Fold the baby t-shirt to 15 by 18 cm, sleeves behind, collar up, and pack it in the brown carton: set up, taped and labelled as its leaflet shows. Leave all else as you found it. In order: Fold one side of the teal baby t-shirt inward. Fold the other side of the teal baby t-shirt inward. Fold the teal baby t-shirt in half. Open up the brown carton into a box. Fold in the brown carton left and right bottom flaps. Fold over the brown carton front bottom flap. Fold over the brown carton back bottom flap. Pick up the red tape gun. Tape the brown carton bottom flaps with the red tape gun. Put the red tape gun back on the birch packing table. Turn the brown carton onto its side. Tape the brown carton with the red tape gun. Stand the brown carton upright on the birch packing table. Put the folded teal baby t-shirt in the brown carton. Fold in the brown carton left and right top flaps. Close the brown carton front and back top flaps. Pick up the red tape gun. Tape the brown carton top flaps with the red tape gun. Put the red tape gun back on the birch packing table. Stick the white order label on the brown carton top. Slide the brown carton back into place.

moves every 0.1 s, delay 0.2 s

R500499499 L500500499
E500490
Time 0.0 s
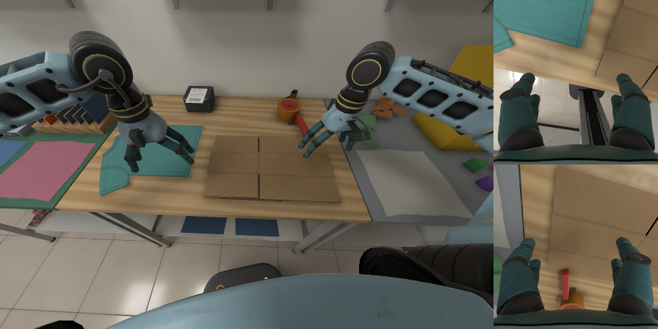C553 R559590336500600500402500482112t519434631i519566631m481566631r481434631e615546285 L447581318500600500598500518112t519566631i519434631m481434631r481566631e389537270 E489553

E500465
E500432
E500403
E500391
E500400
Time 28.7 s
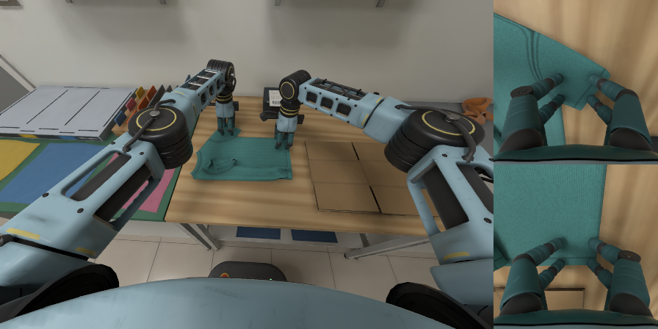C554 R534617362500600500506500600034t519475631i519525631m481525631r481475631e578553300 L481617381500600500506500600034t519525631i519475631m481475631r481525631e462555306 E503554

R499503499 L499502496
R499504499
Rm500499500
R500503499 L499502497
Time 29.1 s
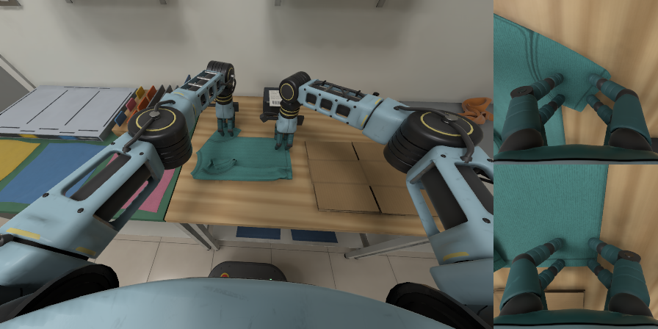C554 R534618362500600500506500600034t519475631i519525631m481525631r481475631e578553300 L481617381500600500506500600034t519525631i519475631m481475631r481525631e461555306 E503554

Rt500500501r500500501
R500502499 Lt500501500
Rm500499501
Li500500501r500500501
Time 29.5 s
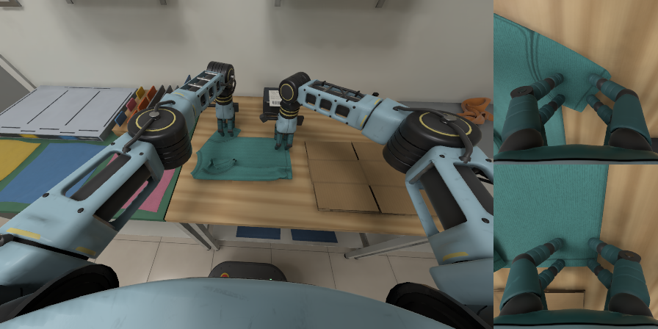C554 R534618363500600500506500600034t519475631i519525631m481525631r481475631e578553301 L481618381500600500506500600033t519525631i519475631m481475631r481525631e461556307 E503554

Rt499499500
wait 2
Rt500499500 Li500499500
Rt500505500i500495500m500494500r500505500 L499502497t500496500i500505500m500504500r500494500
R499503497 L499502496
R499502495m500494500r500506500 L499502495t500495500i500505500m500504500
R500502494t500505500i500495500m500494500r500505500 Lt500495500i500506500m500504500r500494500
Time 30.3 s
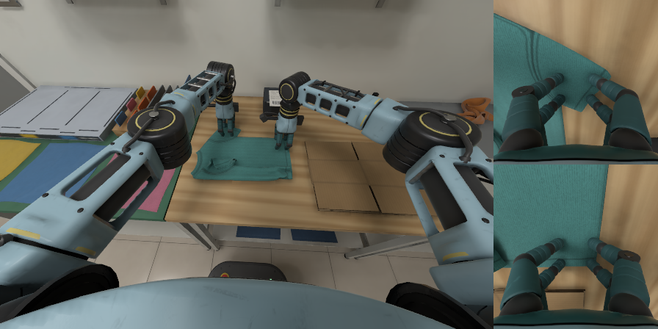C554 R534618363500600500506500600030t518477631i519523631m481523632r481476631e578553301 L481618381500600500506500600031t519524631i519477631m481477631r481523631e461556307 E503554

R500502495t501505500m500494500r500505500 Li500505500m500504500r500495500
Rt501505500i500496500m500494500r500505500 Lt500496500i500505500m500504500r500495500
Rt500505500i500495500m500494500r500505500 Lt500496500i500505500m500504500r500495500
Rt500505500m500494500r500505500 Lt500496500i500505500m500504500r500495500
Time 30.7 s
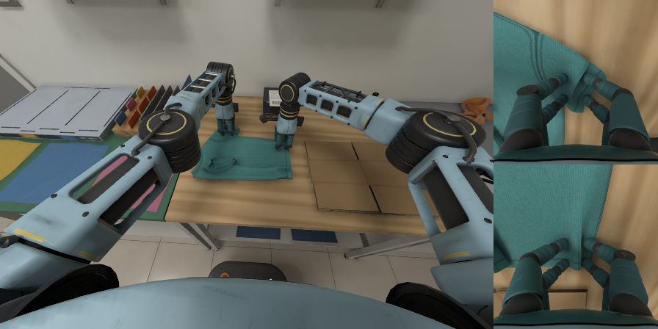C554 R534618361500600500506500600019t519483631i519518631m481517631r481483631e579553300 L481618380500600500506500600020t519518631i519482631m481481631r481517631e466556305 E503554

Rt500505500i500495500m500494500r500505500 Lt500496500i500505500m500504500r500495500
Rt500505500i500495500m500495500r500505500 Lt500496500i500505500m500504500r500495500
Rt500505500m500495500r500505500 Lt500496500i500505500m500504500r500495500
Rt500505500i500495500m500494500r500505500 Lt500496500i500505500m500504500r500495500
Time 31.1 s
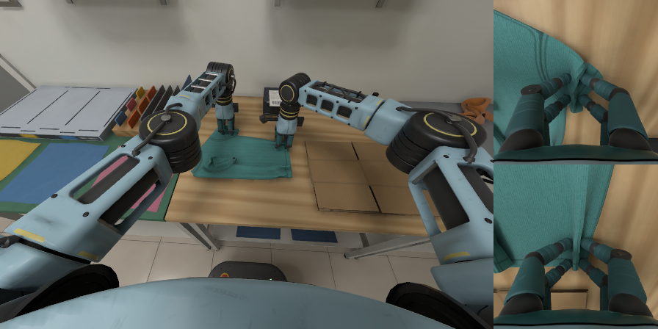C554 R534618361500600500506500600009t519489631i519514631m481510631r481488631e580553300 L481618380500600500506500600011t519514631i519487631m481485631r481512631e466556305 E503554

Rt500505500i500495500r500505500 Lt500496500i500505500m500499500r500495500
R500503499t500506500i500494500m500493500r500506500 Lt500496500i500505500r500495500
Rt500506499i500493499m500498499r500507499 Lt500495500i500505500r500495500
Rt500505499i500492499r500502499 Lt500495500i500506500r500495500
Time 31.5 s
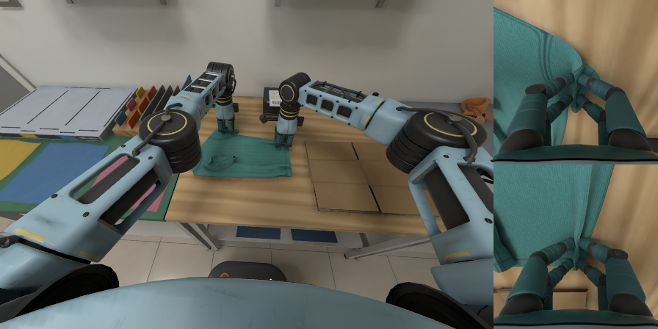C554 R534617361500600500506500600003t519493632i519512632m481508632r481490632e580553300 L481618380500600500506500600002t519509631i519491631m481488631r481507631e466556305 E503554

Rt500505498i500493497m500491497r500507497 Lt500494500i500501499r500495500
Rt500515492i500477488m500475487r500522488 Lt500491496i500514494m500512496r500489495
R500504500500500500500t500524485i500465477m500463476r500534477 Lt500481489i500529482m500528486r500475483
Rt500528481i500460470m500459468r500540470 Lt500473482i500541470m500540475r500465471
Lt500472482i500541469m500540473r500464470
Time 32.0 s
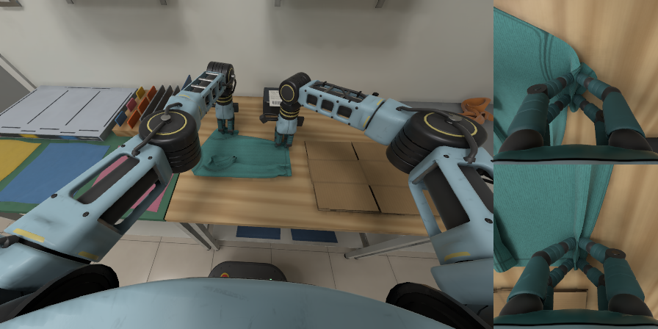C554 R534617361500600500506500600000t519494632i519510632m481508632r481491632e580553301 L481617380500600500506500600000t519507632i519491632m481486631r481503631e466556305 E503554

Ri500460470
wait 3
R500501499501500500500
R500499498
R500499499502501500500
R500499499 L500502498500500500500
hold
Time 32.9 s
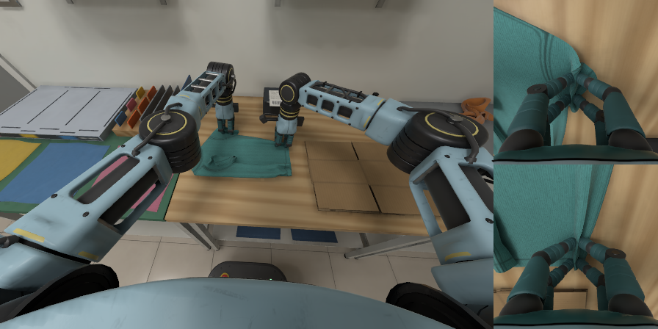C554 R534617361500600501506499600000t519495632i519510632m481507632r481491632e580553300 L481617380500600500506500600000t519507632i519492632m481487631r481503631e466556305 E503554

R500500499500500500500
hold
hold
R500498499 L500500500
R500497499 L499497500e468497510
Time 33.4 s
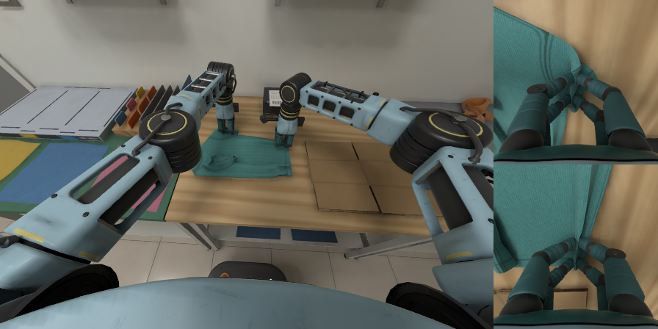C554 R534617361500600502506498600000t519495632i519510632m481507632r481491632e581553300 L481617380500600500506500600000t519507632i519492632m481487631r481503631e466556305 E503554

R499496499 L499495499e463496512
R499496499 L498494497e467495510
R499496499501500500500 L499492495502500499500
R500496498503500500500 L498492493503500499500
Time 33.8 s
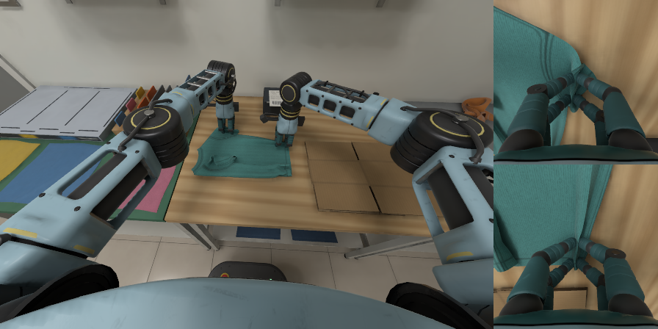C554 R534617361500600502506498600000t519495632i519510632m481507632r481491632e581553299 L481617380500600499506501600000t519507632i519492632m481487631r481503631e459555307 E503554

R500497498504500500500 L498490491505500499500
R500497498505500500500 L498489488506500499500
R500497498506500500500 L499487487507500499500
R500496497507500500500 L499487484508500499500
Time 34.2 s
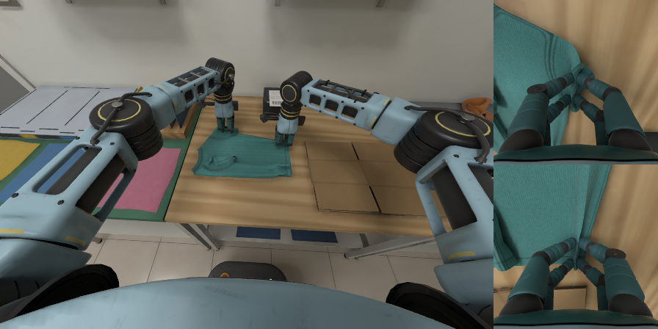C554 R534615361500600505506495600000t519495632i519510632m481507632r481491632e582552299 L481614379500600503506497600000t519507632i519492632m481487631r481503631e446553309 E503554

R500496497509499499500 L499487483509500499500
R500496496509500499500 L499488481509500499500
R500496496510500499500 L499489479509500499500
R500496495510500500500 L499490477509500499500
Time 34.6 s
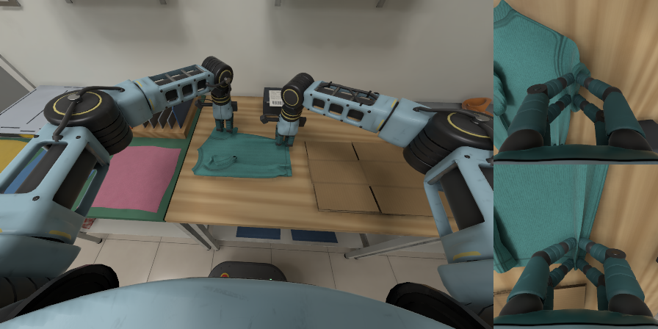C554 R534614360501599513506487599000t519495632i519510632m481507632r481491632e586551298 L481610375501599513506487599000t519507632i519492632m481487631r481503631e432549309 E503554

R499496494510500500500 L498491475510501499500
R499497493509500500500 L498492474510501499500
R499497492509500499500 L499494473509500499500
R500498492509500499500 L499496474509500499500
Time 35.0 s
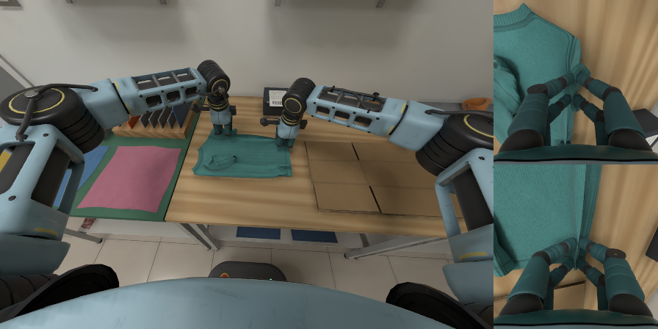C554 R534613359501597524506476597000t519495632i519510632m481507632r481492632e590550296 L480607368502597524506476597000t519507632i519492632m481487631r481503631e421546307 E503554

R500499493509500499500e509497495 L499499474509500500500
R500500494510500500500e509497495 L499502474509500500500
R500501494510500500500 L499504474509500500500
R500501494510500500500 L499506475510500499500
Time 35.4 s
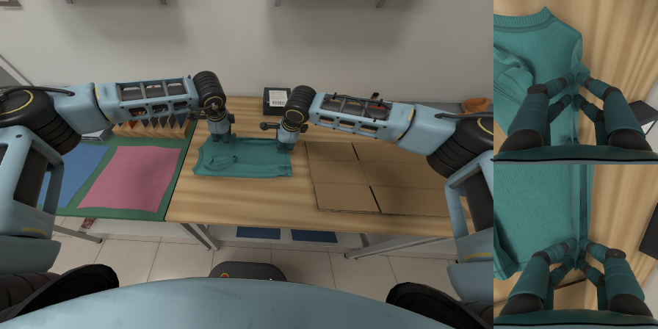C554 R534613358502594534505466594000t519495632i519510632m481507632r481492632e593550294 L480606360503594535506465594000t519507632i519492632m481487631r481503631e413544304 E503554

R499501493509500500500 L498507476510500499500
R499502493509500500500 L499508477510500499500
R500502493509500499500 L499509478508500500500
R500503494509500499500 L499510480508500500500
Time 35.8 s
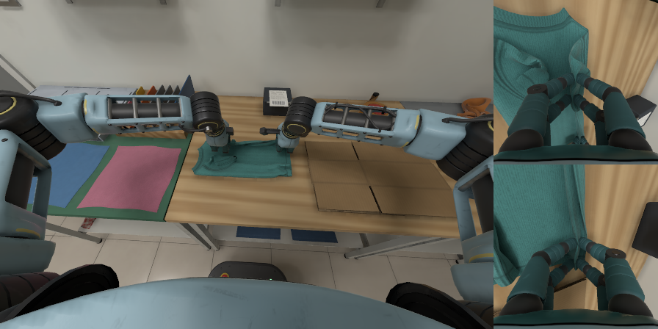C554 R534613356502590544505456589000t519495631i519510632m481507632r481492632e596549292 L479608353503589545505455589000t519507632i519492632m481487631r481503631e408545301 E503554

R500502494508500500500 L499511483507500500500
R499503494507500500500 L499511486506500500500r500463469
R499502495505500500500 L499510489505500500500
R500502496504500500500 L499508491504500500500
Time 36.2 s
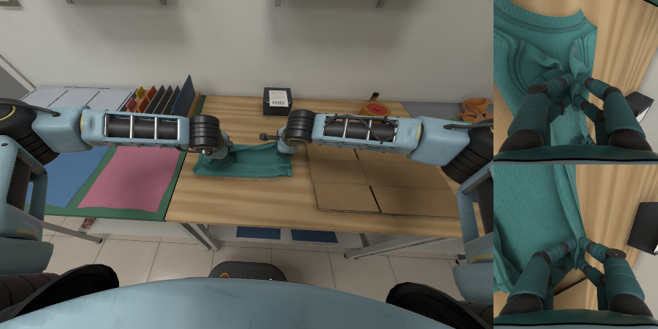C554 R534614355503585553505447585000t519495631i519510632m481507632r481492632e598550291 L479611347503585553505447584000t519507632i519492632m481487631r481503632e405547300 E503554

R500501497503500500500 L500506493
hold
L500500498501500500500
hold
